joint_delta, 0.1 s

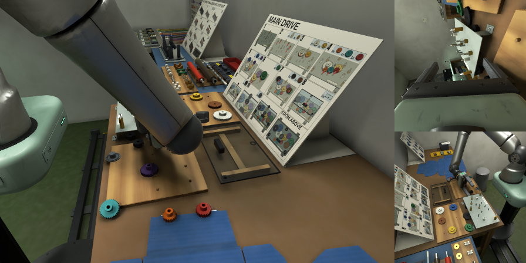R joints 60 57 40 121 25 65 -56, 363 27 78, -24 93 -27, 7 -26 -96, 110. Torso joints 497. Base. Camera 364 -538 362, 19 83 -53, 97 -24 -2

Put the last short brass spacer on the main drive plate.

R498520508506508493497500 B500500500
